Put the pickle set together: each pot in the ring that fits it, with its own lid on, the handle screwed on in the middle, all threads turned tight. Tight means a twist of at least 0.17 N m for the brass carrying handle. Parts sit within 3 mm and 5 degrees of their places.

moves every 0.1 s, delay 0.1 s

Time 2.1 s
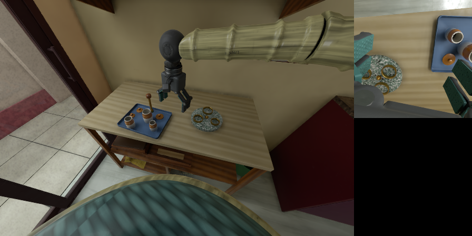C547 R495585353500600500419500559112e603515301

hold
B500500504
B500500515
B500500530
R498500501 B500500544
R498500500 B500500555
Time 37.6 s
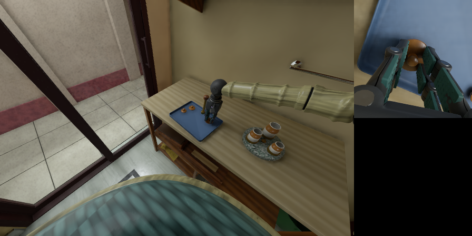C547 R553641384500600500419500559023e629551297

hold
hold
hold
R500491500
R502481499
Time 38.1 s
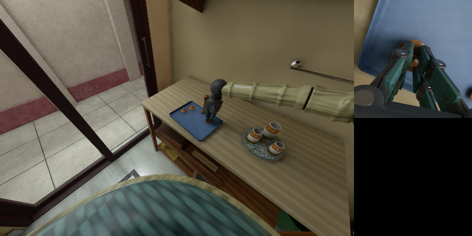C547 R553641384500600500419500559011e629551297

R512472495
R523469490
R535471486
R543476484
R546480483
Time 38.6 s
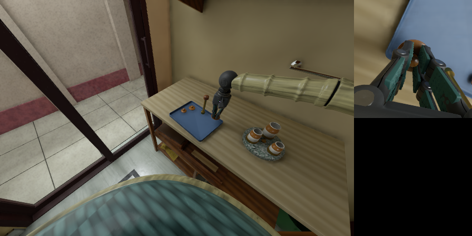C547 R562627380500600500419499559011e636544288

R548482481e527497466
R548485480
R548487481
R548487481
R549486481
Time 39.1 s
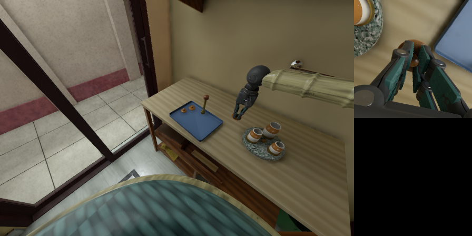C547 R589617370499600500419499559011e651541268

R549486481
R549487481
R548488481
R548490482
R542495483
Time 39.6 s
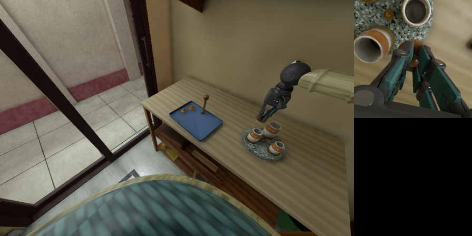C547 R616610359499600500419499559011e661540248

R536500486
R523505491
R511508496
R503505499500500499500
R500501500
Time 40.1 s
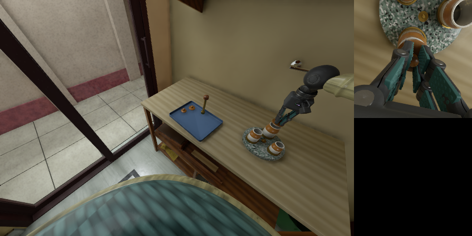C547 R633611352499600500419499559011e666542237

hold
hold
R499500501
hold
R498499501
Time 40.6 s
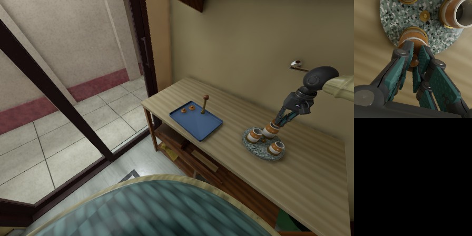C547 R633612352500600500419500559011e666542237

R498499502
hold
hold
hold
R500503498
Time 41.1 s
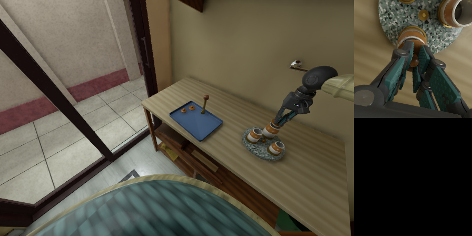C547 R632611353500600500419500559011e665542238

R501507498
R501509499
R500508499
R499507500
R499505500
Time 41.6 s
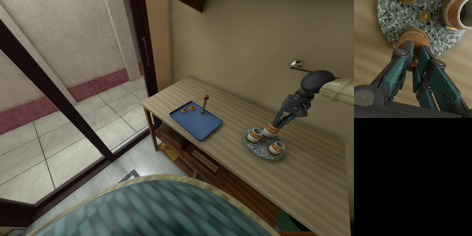C547 R633616352500600500419500559011e666543238

hold
R500501499e501504500
R500501500
hold
R499501500500500500520
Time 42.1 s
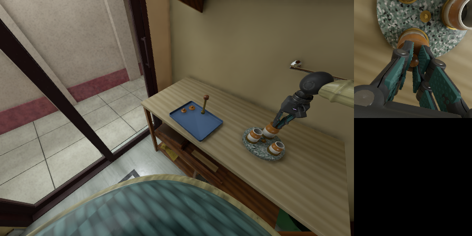C547 R633616352500600500419500559011e666544238

R500501500
R500501500
hold
R499498500
R498491500
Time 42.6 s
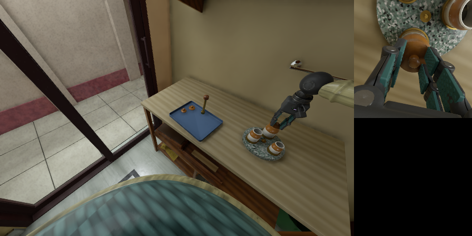C547 R633616352500600500419500559032e666544238

R495483502500500500506
R483480506
R470481510
R458489514
R452497516500501499500
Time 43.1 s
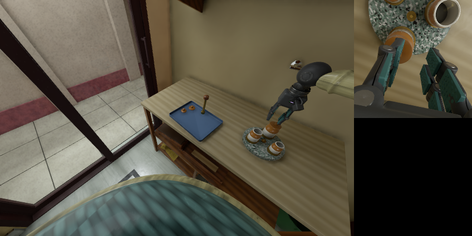C547 R621608356500600500419500559038e663539244

R450503517
R449506517500501500500
R450508517500501501500e484502534
R450509517500501501500e482503535
R449509517e479501536
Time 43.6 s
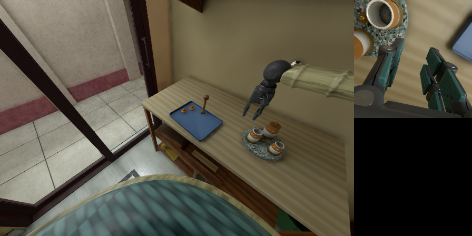C547 R593611366500600500421500561038e653537263

R448508517500501500500e476499536
R449508517e475500535
R450509517e474501534
R450509518501501501500e473503534
R450509518e471504534
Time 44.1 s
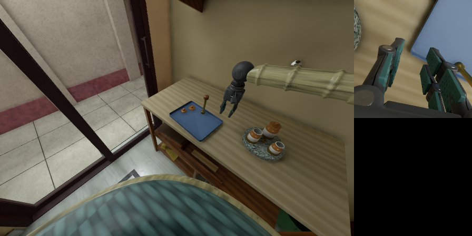C547 R565616376500600500422500562038e638537284

R451508520500501500500e468504534
R451508522500501500500
R452508524501501500500
R454508525501501500500
R455508527
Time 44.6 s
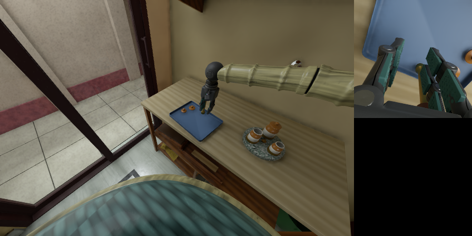C547 R538621388501600500423501564038e618540302

R456509530501501501500
R457511532
R461512532501501500500
R466514528
R473516522501501500500
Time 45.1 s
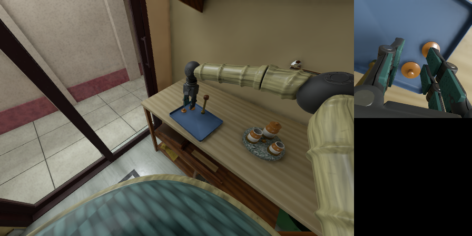C547 R517626403500600499424500565038e599546315

R485515513
R494513506
R499507502
hold
hold
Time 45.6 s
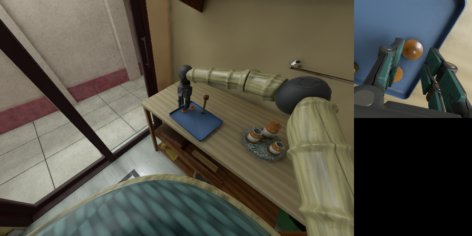C547 R511633409500600500424500565038e589552321

hold
hold
hold
R502499499500501500500
hold
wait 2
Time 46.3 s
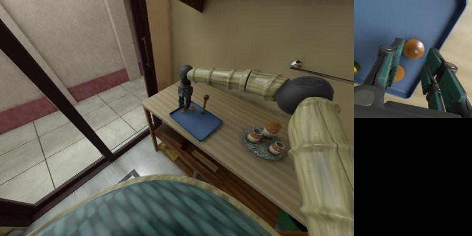C547 R512632408500600500425500566038e590552320

R499506500500500500487
R499512500
R499515500
R500514501
R499511501
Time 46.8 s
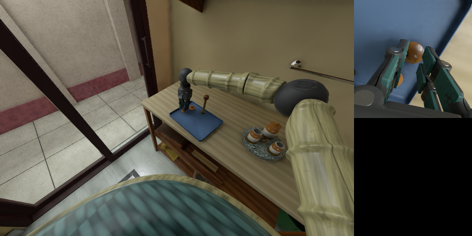C547 R511638409500600500425500566025e590555321

R499508500
hold
R500501500
R500500500500500500475
hold
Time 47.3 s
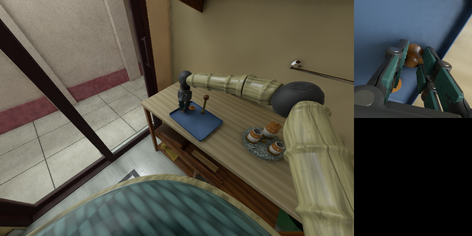C547 R511641409500600500425500566025e589556321

hold
hold
hold
hold
R500492500
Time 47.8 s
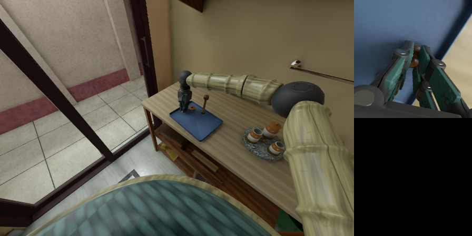C547 R511640409500600500425500566011e589556321

R502482498
R511474492
R521472485
R532475478
R538480473
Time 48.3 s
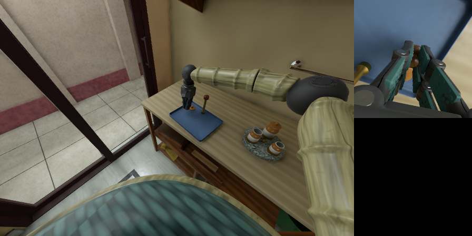C547 R517629404500600501425499566011e595550318

R541485470
R542489470
R542492470
R543492469
R544492469
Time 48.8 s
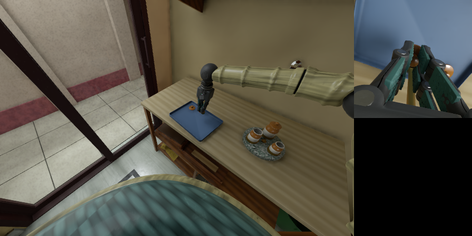C547 R540622388500600501425499566011e619542303

R544492469
R544493469
R543493469
R542493470
R543493470
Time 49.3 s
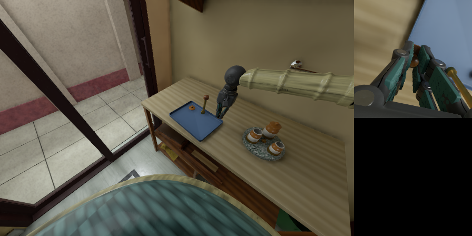C547 R566618369500600501425499566011e643538278

R544493469
R542492470
R542492470
R542492470
R542493470
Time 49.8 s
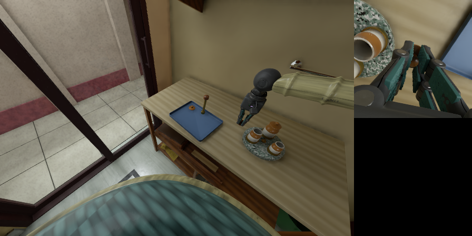C547 R588614353500600501425499566011e655536259

R543493470
R543493470
R542494470
R542497470
R541500471e513510457
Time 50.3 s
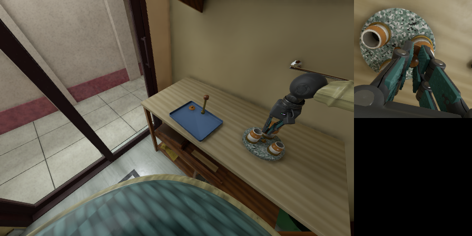C547 R614610335500600501425499566011e667538228

R535507475e511513463
R527514480
R516515488
R506512496
R501507499
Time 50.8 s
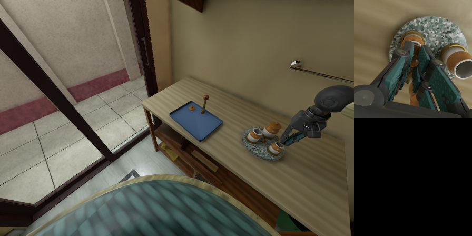C547 R626616326500600500425499566011e671543215

hold
hold
hold
R499500501
hold
R498500501
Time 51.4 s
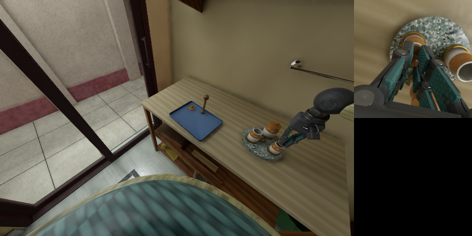C547 R626617326500600500425500566011e671544215

R498500502
hold
hold
hold
R500503500
R500507500
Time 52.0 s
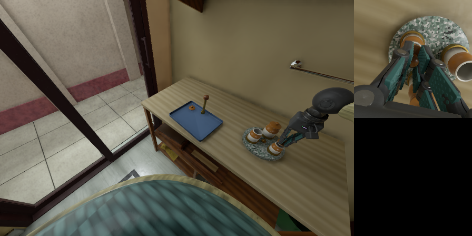C547 R626617326500600500425500566011e671544216

R499509499
R499508499
R500506500
R500504500
R499502500
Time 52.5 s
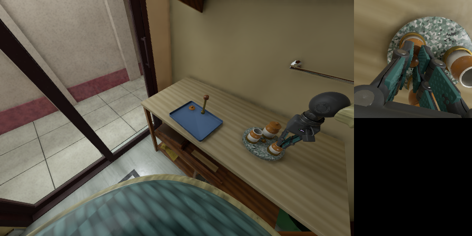C547 R626622326500600500425500566011e671545216

hold
hold
R500501501500499500521
hold
R499501500500500500500
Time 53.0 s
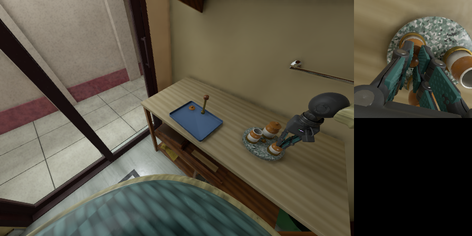C547 R626622326500600500425500566016e671545216

hold
R499498500
R499491501
R497483503500500500506
R489475509
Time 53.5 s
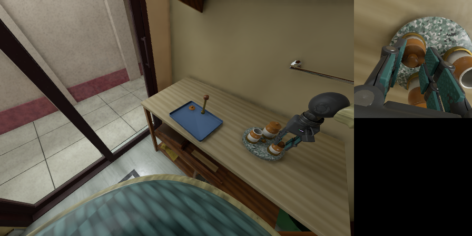C547 R626621326500600500425500566032e671545216

R480473517
R472476525e490485532
R466480531e488487540
R463485533e485488544
R462488535e483489545
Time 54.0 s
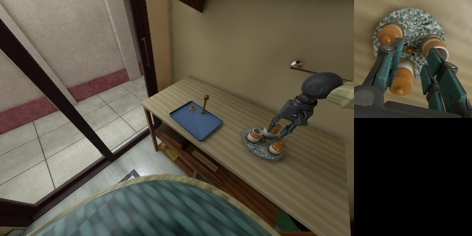C547 R612607338500600500425500566038e665536234

R461490535e481490545
R462491535e480491544
R461491535
R460491535
R461491535
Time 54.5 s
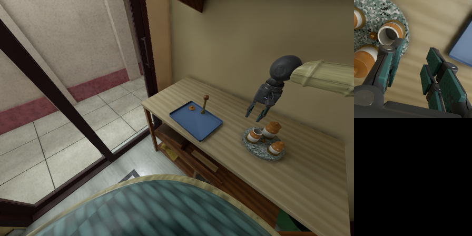C547 R593602356500600500425500566038e655532255

R462491535
R461491534
R461491534
R462491535
R462491535
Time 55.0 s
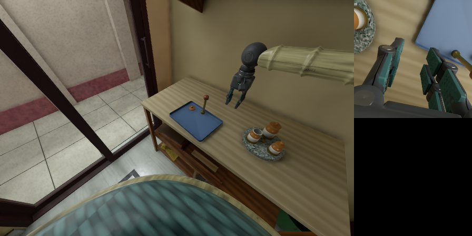C547 R570597377500600500425500566038e636527281

R462491534
R461491534
R461492534
R462493535
R462498535
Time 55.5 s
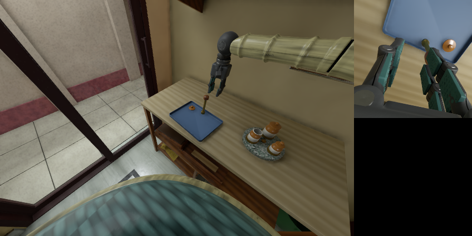C547 R550592395500600500425500566038e619527297

R462505534
R465517531
R470528527
R478539520
R486547513
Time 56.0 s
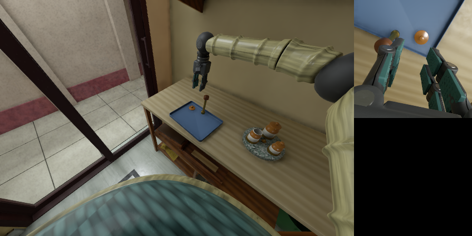C547 R531598413500600499425500566038e597534313

R494551507
R498551503
R500546500
R500537499
R501526499
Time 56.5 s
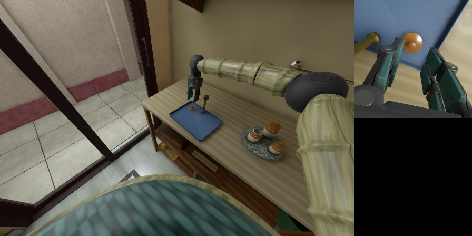C547 R526625417500600500425500566038e593548318

R500516499
R500507500
R501502500
hold
hold
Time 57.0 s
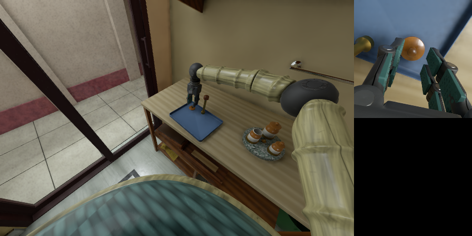C547 R527633417500600500425500566038e594553319

hold
hold
R500500499
hold
R499499499
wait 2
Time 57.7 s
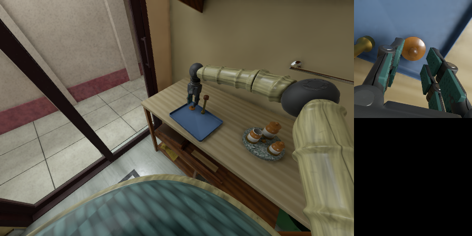C547 R527633416500600500425500566038e594553319

hold
R500506500500500500487
R500511500
R500514500
R500513500
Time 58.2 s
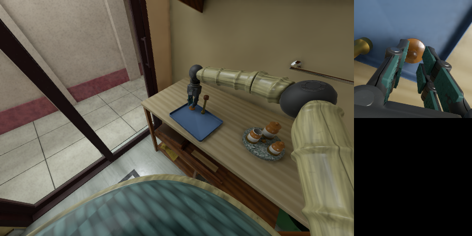C547 R527636416500600500425500566025e594554319

R500511500
R500508500
hold
hold
R500500500500500500475
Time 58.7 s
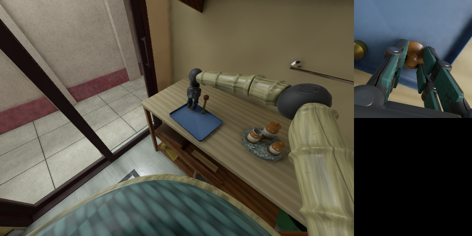C547 R527641416500600500425500566025e594557320

R500500500
hold
hold
hold
hold
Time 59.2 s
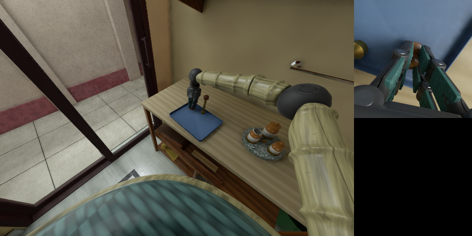C547 R527641416500600500425500566011e594557320

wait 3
R501500499
hold
R500500500
hold
R500499500
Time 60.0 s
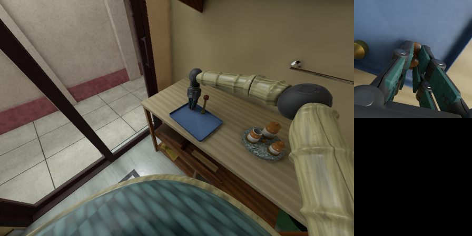C547 R527641416500600500425500566011e594557320

R500492500
R500482500
R500469500
R500460500
R500453499e498473495
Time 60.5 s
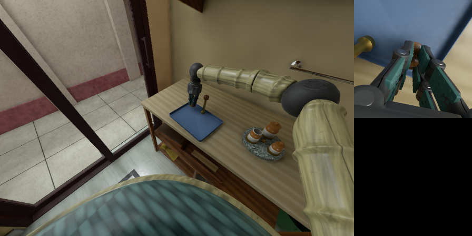C547 R527628416500600500425500566011e594551318

R501449498e498471494
R502448496e501472492
R504449492
R509454485
R514461476
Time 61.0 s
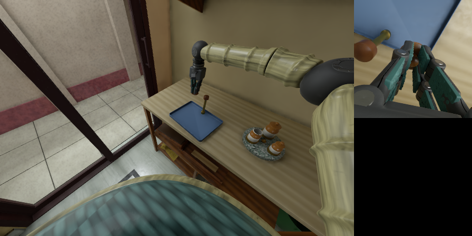C547 R528603413500600501424500566011e595538315

R521476467
R526492461
R529502459
R532506460
R535508462
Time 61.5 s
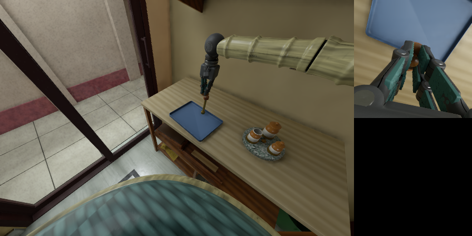C547 R541595394500600501424499566011e613528301

R538509463
R540509465
R542509467
R543509469
R542509470
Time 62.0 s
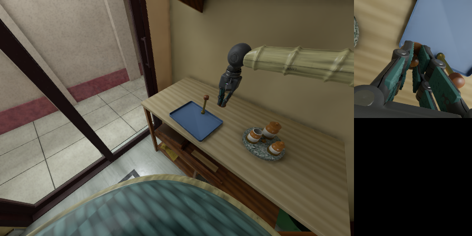C547 R563599375500600501424499566011e635528282

R542509470
R543509471
R543509471
R541508472
R541509472
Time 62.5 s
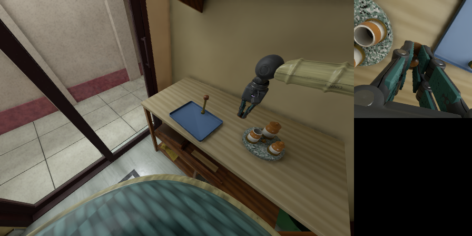C547 R589605357500600501424499566011e655532257

R540512472
R534514476
R527515481
R517514489
R508511495
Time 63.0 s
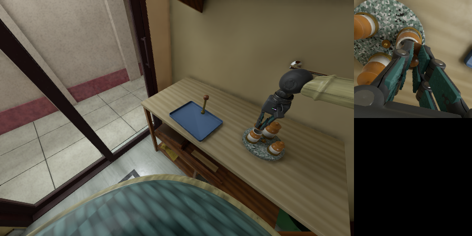C547 R606612345500600500425499566011e663537241

R503506498
hold
hold
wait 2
R499500501
R498500501
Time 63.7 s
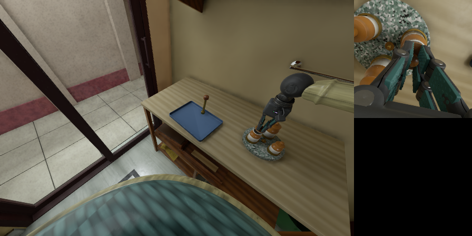C547 R607614344500600500425500566011e664538240

R498500501
hold
hold
hold
R500504501
R501508501
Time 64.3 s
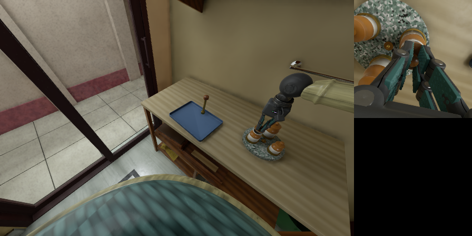C547 R606614345500600500425500566011e664538241

R501509500
R500508500
R499506500
R499505500
R500503500
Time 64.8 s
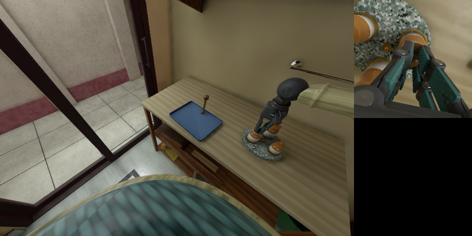C547 R606619345500600500425500566011e664540242

hold
hold
hold
R500500500500500500521
hold
hold
